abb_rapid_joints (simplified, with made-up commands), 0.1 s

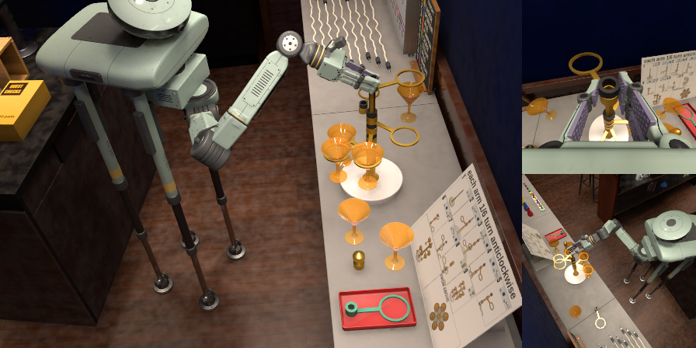R joints 59 107 -47 102 -105 78 41, 810 -9 1261, 89 14 -43, 15 -99 0, 29. Torso joints 600. Base. Camera 1136 -1261 2209, -36 62 -70, 91 39 -12
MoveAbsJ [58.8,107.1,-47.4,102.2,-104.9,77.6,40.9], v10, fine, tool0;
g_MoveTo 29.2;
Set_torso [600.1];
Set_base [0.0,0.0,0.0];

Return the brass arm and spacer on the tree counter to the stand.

MoveAbsJ [59.8,104.9,-48.6,105.3,-106.3,76.5,42.0], v150, fine, tool0;
g_MoveTo 0.3;
